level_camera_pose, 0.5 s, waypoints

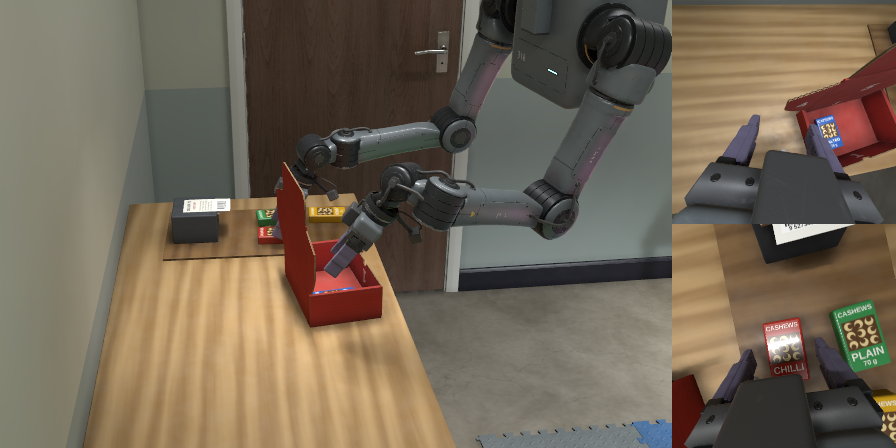R -136 901 1918, -42 91 -3, -7 0 100, 85. L 6 759 1460, -58 81 10, 16 0 99, 66. Base. Camera 948, 0 42 91, 100 -1 0
R466725730458591497493500600085 L501690615442581510516500599066 B500500500

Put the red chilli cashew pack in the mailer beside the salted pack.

R466731730458591497493500600072 L502690615442581509516500599066 B500501500
